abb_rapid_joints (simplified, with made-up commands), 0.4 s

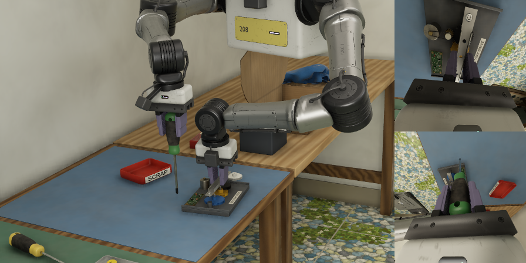R joints 89 -18 -101 43 -81 84 -146, 564 173 234, -4 -2 -100, 46 -89 0, 33. L joints 52 41 -80 108 -114 83 -86, 415 160 62, -12 -7 -99, -48 88 0, 15. Torso joints 386. Base. Camera 1454 1329 707, -61 -73 -31, -76 65 -5
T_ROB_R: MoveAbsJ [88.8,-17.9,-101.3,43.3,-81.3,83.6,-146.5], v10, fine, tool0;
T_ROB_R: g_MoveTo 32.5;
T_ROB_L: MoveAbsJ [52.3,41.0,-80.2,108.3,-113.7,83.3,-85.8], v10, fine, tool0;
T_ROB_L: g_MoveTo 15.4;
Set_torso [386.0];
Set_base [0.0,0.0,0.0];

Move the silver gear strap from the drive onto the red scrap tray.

T_ROB_R: g_MoveTo 0.0;
T_ROB_L: MoveAbsJ [52.3,33.7,-78.7,107.7,-115.3,86.1,-69.0], v150, fine, tool0;
T_ROB_L: g_MoveTo 10.6;
